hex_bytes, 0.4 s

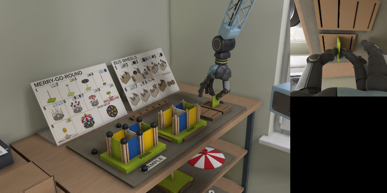R 345 539 1368, -6 99 8, -71 -10 70, 0, tips 0 -11 174, 30 77 182, 0 9 177, -30 76 181. Camera 627, -2 36 93, 100 5 0

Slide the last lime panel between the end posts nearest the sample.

7FE816752800800800FFF8008008008008008008008008008007ED803
